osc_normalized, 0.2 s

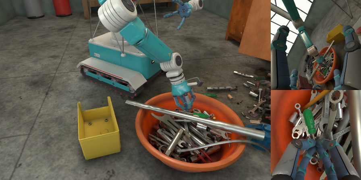R 548 -246 121, 43 3 -90, -58 -75 -31, 4, tips 0 -9 122, 7 0 122, 0 8 122, -9 0 121. L 299 90 412, -8 -99 -7, -96 10 -25, 126, tips 0 73 123, 73 0 123, 0 -73 123, -73 0 123. Camera 758 -880 646, -51 65 -56, 80 60 -3

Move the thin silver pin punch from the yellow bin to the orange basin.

[0.005, -0.008, -0.024, 0.000, 0.000, 0.000, 1.00, 0.000, 0.000, 0.000, 0.000, 0.000, 0.000, 0.000, 0.000, 0.000, 0.000, 0.000, 0.000, 0.000, 0.000, 0.000, 0.000, 0.000, 0.000, -1.00, 0.000, 0.000, 0.000, 0.000, 0.000, 0.000, 0.000, 0.000, 0.000, 0.000, 0.000, 0.000]
